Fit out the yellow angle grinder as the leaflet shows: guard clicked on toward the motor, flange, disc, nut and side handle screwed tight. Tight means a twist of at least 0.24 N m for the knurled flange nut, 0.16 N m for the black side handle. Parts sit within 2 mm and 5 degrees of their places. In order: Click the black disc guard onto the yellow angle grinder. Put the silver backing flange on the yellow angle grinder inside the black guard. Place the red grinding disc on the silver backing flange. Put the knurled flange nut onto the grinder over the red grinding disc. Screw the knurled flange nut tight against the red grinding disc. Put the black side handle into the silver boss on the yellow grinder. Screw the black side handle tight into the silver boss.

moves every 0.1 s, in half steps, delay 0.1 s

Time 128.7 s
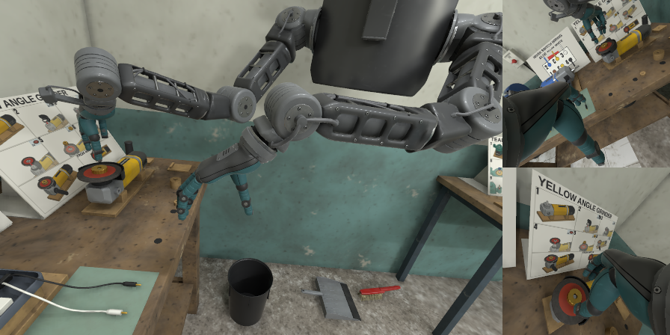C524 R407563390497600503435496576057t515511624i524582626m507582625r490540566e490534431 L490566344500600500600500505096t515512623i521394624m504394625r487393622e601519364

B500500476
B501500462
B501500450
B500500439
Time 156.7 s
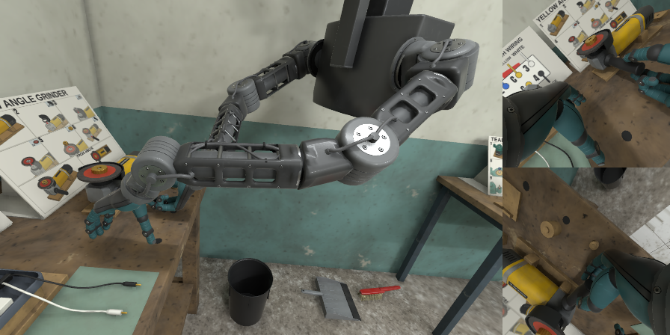C524 R438592391401512502512598514033t515522624i524571625m506570625r490540566e496533465 L440594352500600500598500478096t515512623i521394624m504394625r487393622e552535352

Ri500496500m500495500
R500500500497500500500t500503500i500496500m500495500
Rt500503500i500496500m500495500
Rt500499500i500496500m500499500
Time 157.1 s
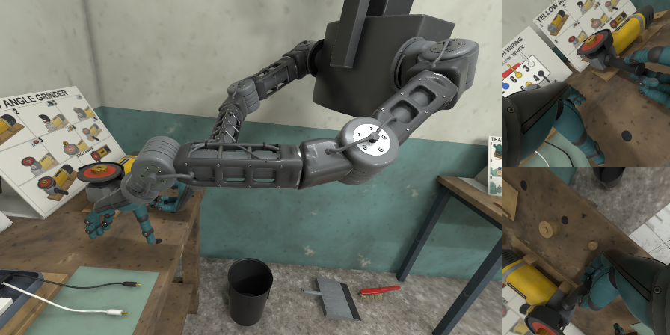C524 R438592391401512501512598513024t515526624i524565625m507564625r490540566e496533465 L440594352500600500598500478096t515512623i521394624m504394625r487393622e552535352

Ri500496500
R500500500494502500500i500496500m500501499
R500500500476504501500t500501500i500501500m500499499e482498525
R500500500452506501500t502515497i499495498m499492497r500500499
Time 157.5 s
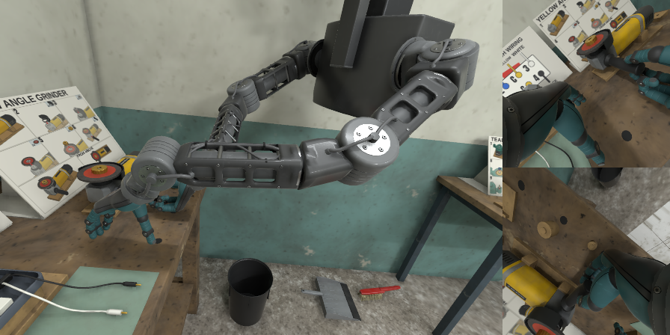C524 R439593391401512502512599510024t515525624i524562625m507565625r490540566e496533466 L440594352500600500598500478096t515512623i521394624m504394625r487393622e552535352

R497500503422508501500t502523493i498490496m499488496r500500497
R499502501402512501500t502519494i499491497m499490496
R499502501392512502500t503522493i498490497m500489496r500500497
R499502499390512502500t504525491i498488496m500487495r500500497
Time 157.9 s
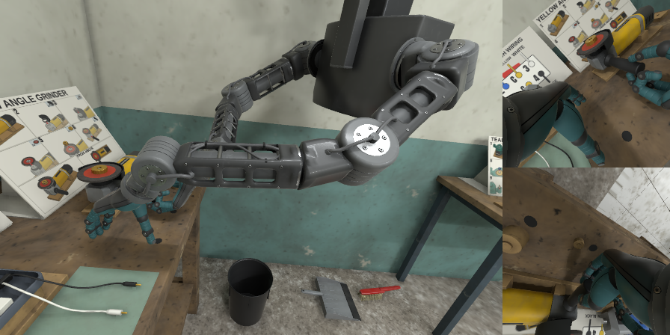C524 R438592391401512502510589455019t514528624i524561625m506563625r490540563e490536480 L440594352500600500598500478096t515512623i521394624m504394625r487393622e552535352

R499502499391512503500t505529489i498487495m500486494
R499500499395512502500t506534485i497484493m499483492r500500497
R499500501399512503500t506536484i497484493e544560541
R497500503404510502500r500501497
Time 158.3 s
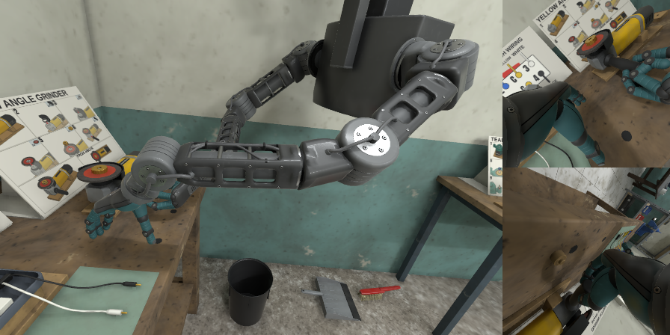C524 R438593390401513502502535406018t514529624i523561624m506562624r490540559e493548495 L440594352500600500598500478096t515512623i521394624m504394625r487393622e552535352

R497500503407510502500e545544502
R497500506409512502500
R497502506407514502500r500501499
R497502508401516502500
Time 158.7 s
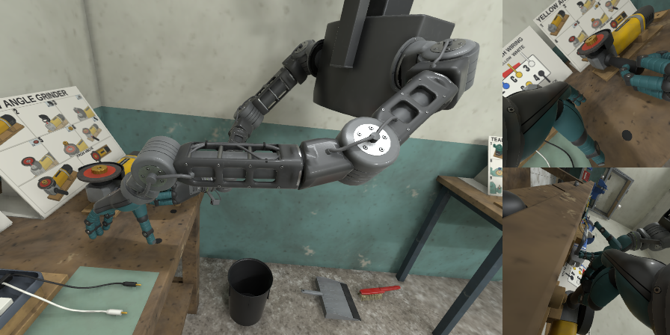C524 R438593390401513501496471404018t514528624i523560624m506562624r490541557e502557497 L440594352500600500598500478096t515512623i521394624m504394625r487393622e552535352

R497502508401516502500
R497502508411514501500i498485494r500501499
R498504510429512500500
R498504510458510498500
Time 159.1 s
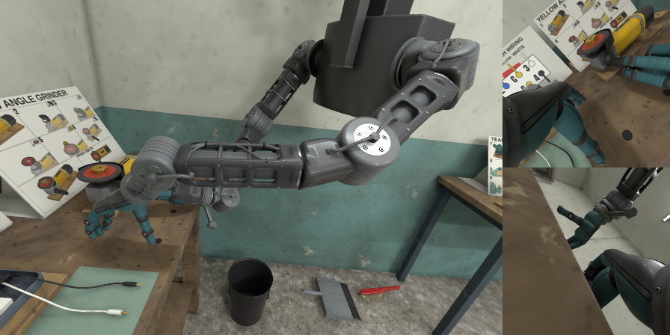C524 R438592390401512500491419442018t514528624i524560624m506563624r490543556e511560482 L440594352500600500598500478096t515512623i521394624m504394625r487393622e552535352

R498504510483506499500
hold
hold
hold
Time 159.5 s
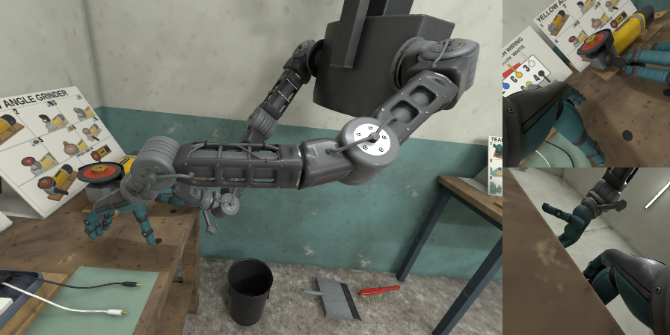C524 R438592390401511499491412453018t514528624i525559624m507562624r490543556e515559475 L440594352500600500598500478096t515512623i521394624m504394625r487393622e552535352

R498506507t503520494i498493498m499491497e494496497
R500506506507504496500t500501500i500499500m500499500e490496504
R500506506530502497500t500498500i500502500m500502500
R500506506555498498500t500496500i500504500m500504500
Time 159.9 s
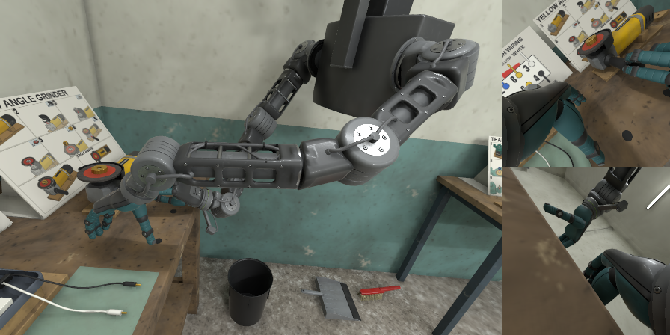C524 R438592390401511500490414450020t514527625i525561624m506563624r490543556e514558474 L440594352500600500598500478096t515512623i521394624m504394625r487393622e552535352

R497506506579494497500t500493499i500507500m500508500r500499502
R497504503596490498500t501495500i499508500m500509501r500499505e448492594
R499500501600488499500t501498500i499507500m500507501r500499506
R501498499595486499500i499503501m500501501r500499506
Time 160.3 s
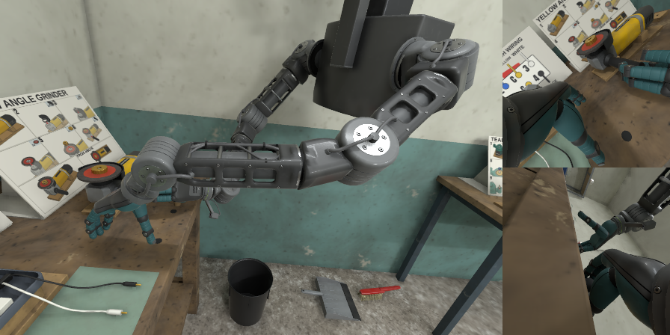C524 R438593391401512502492454412035t515521624i524570625m506572625r490542559e506558490 L440594352500600500598500478096t515512623i521394624m504394625r487393622e552535352

R500498497591488498500t500502500i500500501m500498500r500499505e465474533
R500498497591488498500m500497500r500499504
R497498497592488499500i500499500
R500500500596488498500e453444473
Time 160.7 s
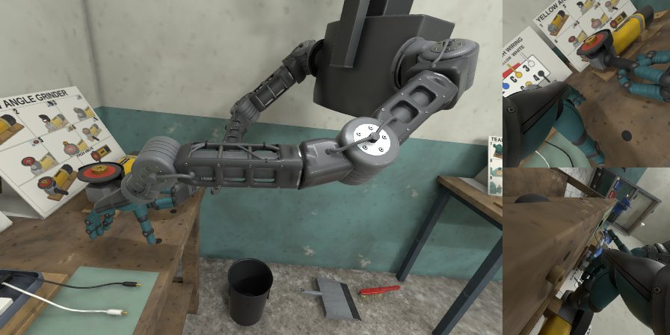C524 R438593391401512502500516401034t515523624i524571626m506571625r490540565e498553498 L440594352500600500598500478096t515512623i521394624m504394625r487393622e552535352

R501500501605488498500
R501500501610488498500
R501502501615488497500
R501500501616488496500
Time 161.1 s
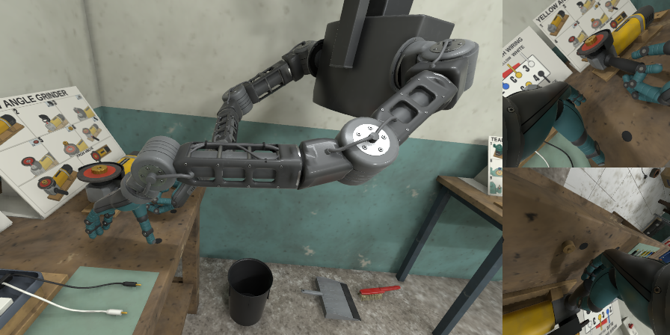C524 R438593391401511501508578437033t515523624i524571625m506571625r490540566e490542490 L440594352500600500598500478096t515512623i521394624m504394625r487393622e552535352

R500498500616488496500
R500498497605490498500
R501498499586492499500
R501498501558496498500
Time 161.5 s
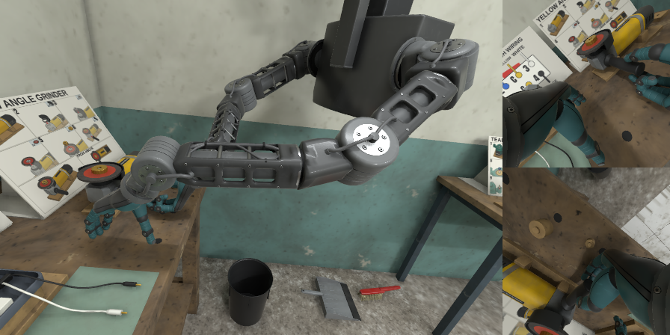C524 R438592390401511501511599509033t515523624i524571625m506571625r490540566e493533469 L440594352500600500598500478096t515512623i521394624m504394625r487393622e552535352

hold
R499500501508500500500
R500500500
hold
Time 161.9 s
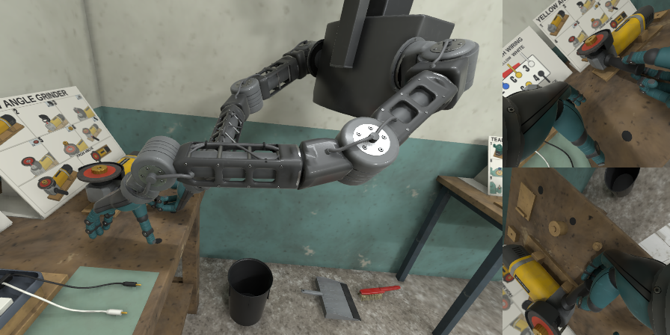C524 R438592391401512501512595528033t515523624i524571625m506571625r490540566e499531460 L440594352500600500598500478096t515512623i521394624m504394625r487393622e552535352

hold
Ri500498500m500499500
Rt500504500i500495500m500495500
R501500501497500500500i500495500
Rt500504500i500495500m500495500
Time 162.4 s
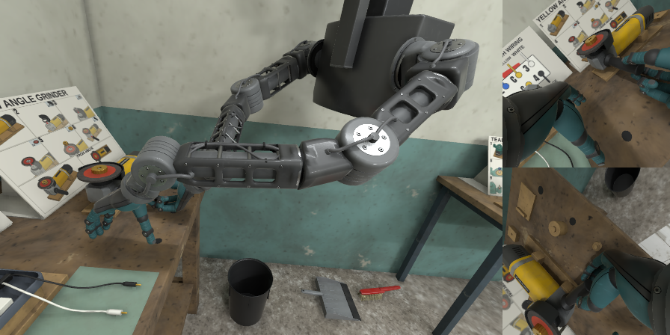C524 R438592391401512502512595527030t515524624i524569625m506569625r490540566e499531460 L440594352500600500598500478096t515512623i521394624m504394625r487393622e552535352

Rt500504500i500495500m500495500
Rt500499500i500495500m500495500
R501500499499502501500i500494500m500499500
Rt501507499i499497499m500496499
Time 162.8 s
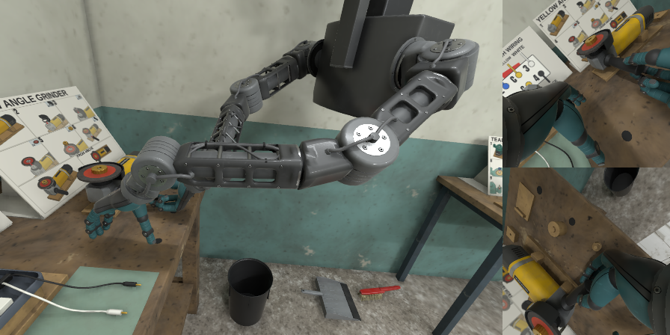C524 R438592391401512501512596526022t515526624i524563626m506564626r490540566e498532461 L440594352500600500598500478096t515512623i521394624m504394625r487393622e552535352

R499498499494500500500t502523493i498490496m499490495r500500498
R499498499475502499500t503529490i497487494m499486493r500500497
R500500500448506500500i498486495r500500497
R500502500419510501500i497485495m500485494r500500497
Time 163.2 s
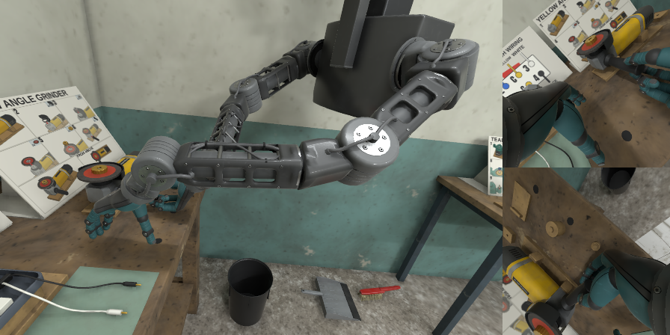C524 R438592391401512502512597519019t515529624i524561625m506563625r490540564e497532463 L440594352500600500598500478096t515512623i521394624m504394625r487393622e552535352

R500504500398512502500r500500497
R497504500387512502500t504528490i497485494m500485493r500500497
R497502500384512501500t504532487i497483493m499483492r500500497
R499500499387512502500t505536484i497482492m499482491r500501497
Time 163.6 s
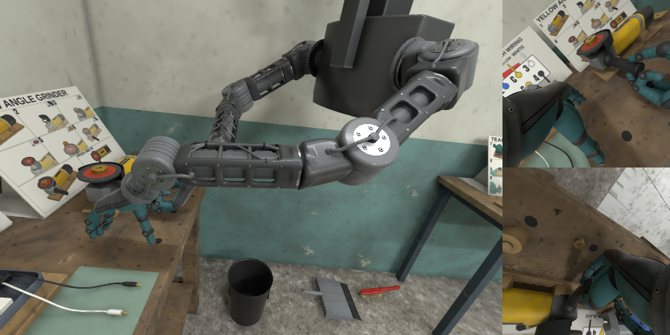C524 R438593391401512502509589455018t514528624i524561625m506563625r490540560e490538482 L440594353500600500598500478096t515512623i521394624m504394625r487393622e552535352

R497500497390512502500t506537483i497482492m499481491
R497500497397512503500r500501498
R497500500404512502500t507537483r500501498
R499500501409510502500e546546509
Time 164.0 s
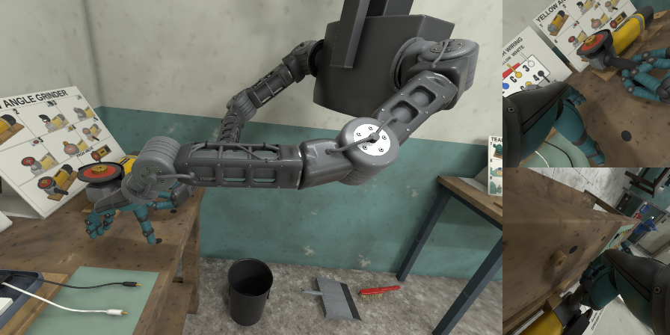C524 R438593390401512502502532405017t512529624i524560625m507563625r490541557e495550497 L440594353500600500598500478096t515512623i521394624m504394625r487393622e552535352

R497500503412512502500
R497502506412512502500
R497502506408514501500t509538483i496483493r500501500
R497502506402514501500
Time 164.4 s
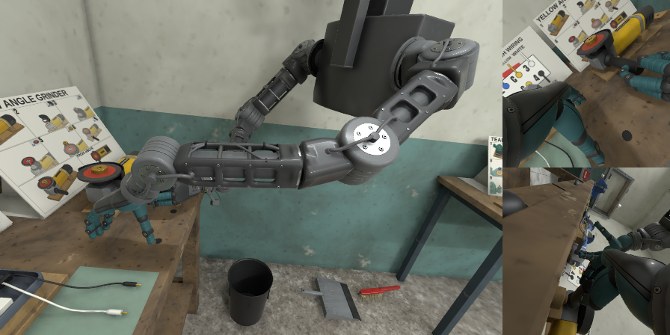C524 R438593390401512501495471404017t512529624i525559625m507563624r490542556e504558496 L440594352500600500598500478096t515512623i521394624m504394625r487393622e552535352

R498502507405514501500
R498506507416514501500
R498506507438512501500e533482409
R500506508469508499500t510539482i496484493
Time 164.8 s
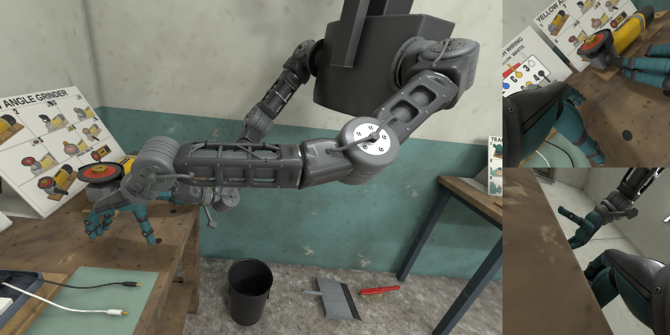C524 R438592390401511500491420441018t512528624i524559625m507562624r490543556e513560480 L440594352500600500598500478096t515512623i521394624m504394625r487393622e552535352

hold
hold
R498506507500504497500
hold
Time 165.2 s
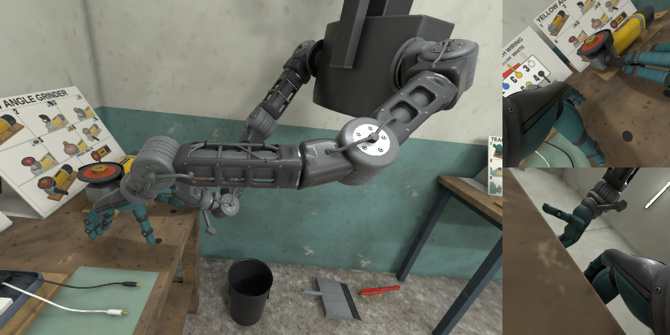C524 R438592390401510500491412453018t514528624i523560625m507562624r490543556e514558474 L440594352500600500598500478096t515512623i521394624m504394625r487393622e552535352

hold
Rt506533487i498486495m498485494
R501504507507504496500t502513496i499495498m499494498
R501504507528502495500t500499500i500501500m501501500e474504543
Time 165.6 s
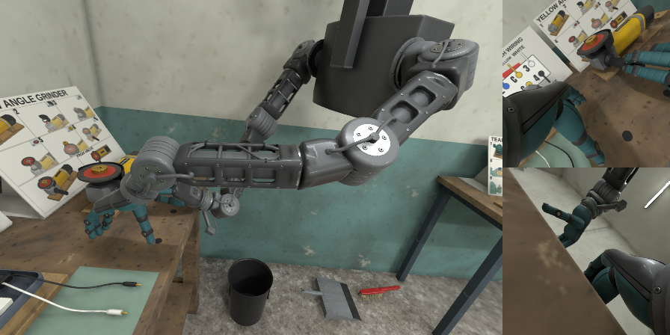C524 R438592390401510500491412454018t514528624i523560625m507562624r490543556e514558473 L440594352500600500598500478096t515512623i521394624m504394625r487393622e552535352

R501504507554498496500t500497500i499503500m501503500
R498506507582494497500t499495500i500504500m501505500
R496504504599490498500t499493500i500507500m500509501r500498504
R496502501605488498500t500496500i500507500m500509501r500497506e450482579
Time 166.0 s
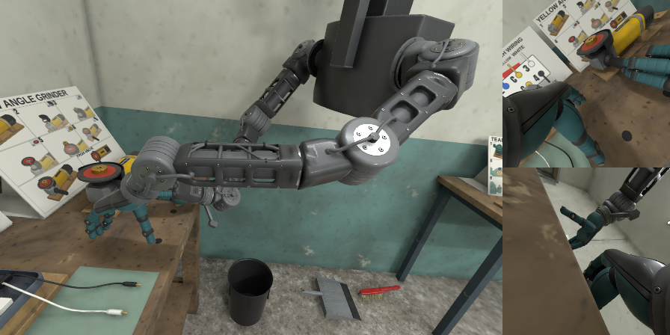C524 R438593391401512502490432428026t515525625i523565625m507566624r490543556e508558486 L440594352500600500598500478096t515512623i521394624m504394625r487393622e552535352

R499500499599488498500t500499500i500506500m499507501r500497507
R500500497595488499500t500502500i500502500m499499500r500499506e459468532
R500498497592488499500i500499500
R499498499593488498500
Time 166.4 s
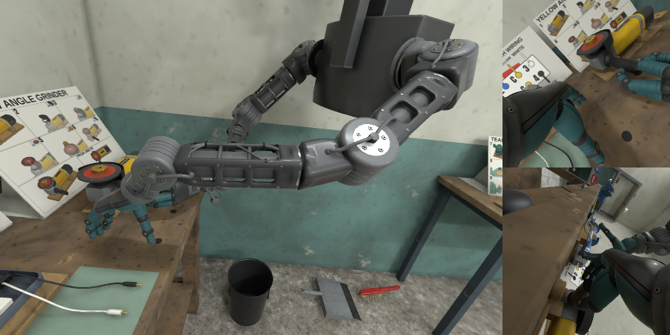C524 R438593391401512503497494400037t515521625i524572625m506574625r490540563e499554497 L440594352500600500598500478096t515512623i521394624m504394625r487393622e552535352

R500500500598488496500r500500501e454440471
R500500503605488498500m500499500
R500500503612488497500
R501502501615488497500
